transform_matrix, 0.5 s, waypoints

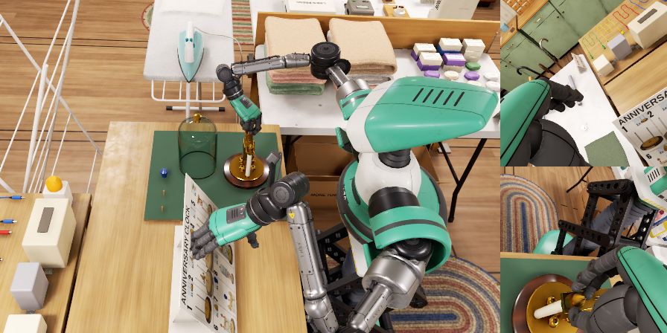R 341 -433 188, 1 1 -100, -82 58 0, 16, tips 15 31 125, 24 62 126, 6 61 125, -10 40 65, -21 39 59. L 437 241 492, 0 0 -100, -100 0 0, 96, tips 15 12 123, 21 -106 124, 4 -106 125, -13 -107 122, -28 -104 102. Base. Camera 473 801 1336, -8 -67 -73, -100 4 7
right matrix: -0.578 -0.816 0.009 0.341 -0.816 0.578 0.013 -0.433 -0.016 0.000 -1.000 0.188; gripper: 0.016; thumb: 0.015 0.031 0.125; index: 0.024 0.062 0.126; middle: 0.006 0.061 0.125; ring: -0.010 0.040 0.065; little: -0.021 0.039 0.059
left matrix: 0.000 -1.000 0.003 0.437 -1.000 0.000 -0.002 0.241 0.002 -0.003 -1.000 0.492; gripper: 0.096; thumb: 0.015 0.012 0.123; index: 0.021 -0.106 0.124; middle: 0.004 -0.106 0.125; ring: -0.013 -0.107 0.122; little: -0.028 -0.104 0.102
base: 0.000 0.000 0.000

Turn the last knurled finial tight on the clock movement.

right matrix: -0.943 -0.332 0.007 0.341 -0.332 0.943 0.003 -0.433 -0.008 0.000 -1.000 0.187; gripper: 0.000; thumb: 0.016 0.044 0.121; index: 0.023 0.054 0.124; middle: 0.006 0.055 0.124; ring: -0.010 0.040 0.063; little: -0.021 0.039 0.057
left matrix: 0.000 -1.000 0.003 0.436 -1.000 0.000 -0.002 0.240 0.002 -0.003 -1.000 0.492
